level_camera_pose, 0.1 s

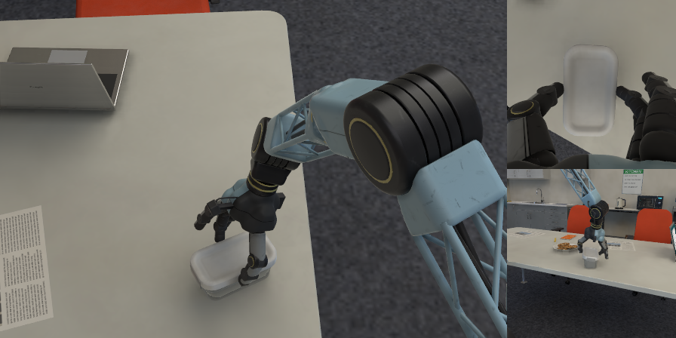R -62 1135 674, -33 90 -27, -45 10 89, 92, tips 0 -61 176, 30 96 176, 0 54 178, -30 95 176. Camera 1962, -1 79 62, 100 2 0
R484784419467590473455510589092t500500500i500500500m500500500r500500500

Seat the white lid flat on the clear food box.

R484784418466591475455507589077t500512500m500484499r500501499
